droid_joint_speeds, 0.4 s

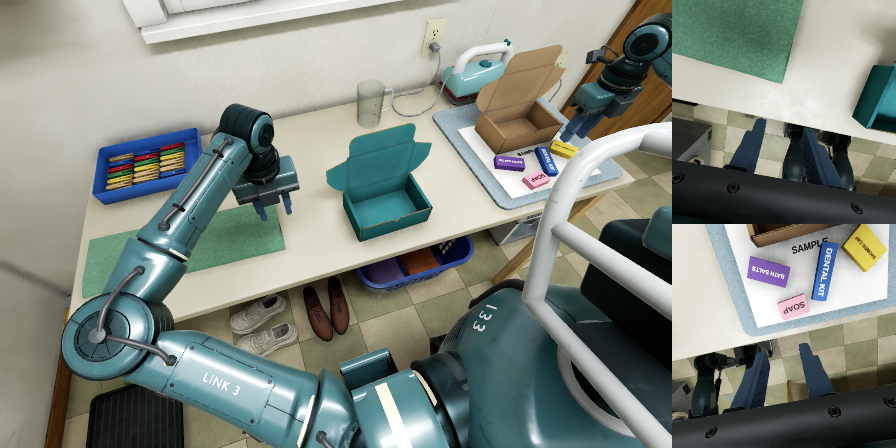R joints 114 71 -93 92 99 -109 24, 429 -421 216, 0 1 -100, -2 -100 -1, 34. L joints 115 54 -99 98 106 -98 43, 458 275 200, 1 -1 -100, -1 -100 1, 40. Torso joints 361. Base. Camera 75 262 705, 52 -15 -84, -32 -95 -2

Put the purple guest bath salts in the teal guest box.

[0.00, -0.01, 0.00, 0.00, 0.00, 0.00, 0.01, 0.69, 0.00, 0.01, 0.00, 0.00, 0.00, 0.00, -0.01, 0.64, 0.000, 0.035, -0.109, 0.167]
